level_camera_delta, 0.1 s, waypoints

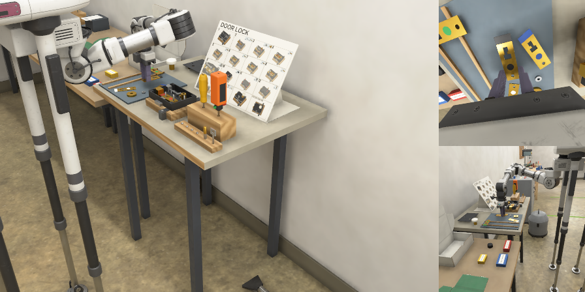R -312 764 1851, 0 100 0, 58 -1 -82, 27. Base. Camera 1691, 0 51 86, 100 0 0

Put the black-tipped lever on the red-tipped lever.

R512482480500481501473 B500500500
